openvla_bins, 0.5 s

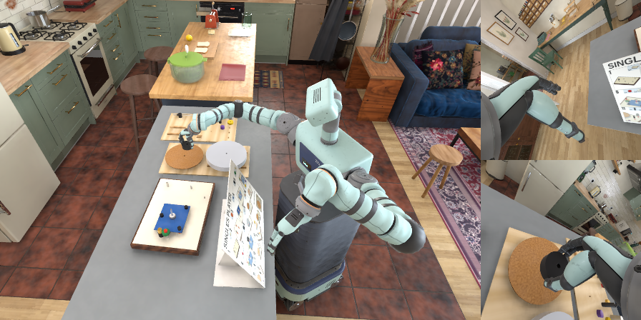R -269 -79 1480, -1 73 68, -79 -43 45, 50, tips 13 9 104, 20 71 105, 5 71 105. L 119 217 797, -1 73 68, 78 -42 46, 81, tips 13 10 103, 18 -89 104, 3 -90 105. Base. Camera 1089, 1 -74 -68

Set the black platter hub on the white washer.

123 193 57 129 78 82 110 128 128 128 128 128 128 128 128 128 128 128 128 128 128 128 255 128 128 128 128 128 128 128 128 128 128 128 128
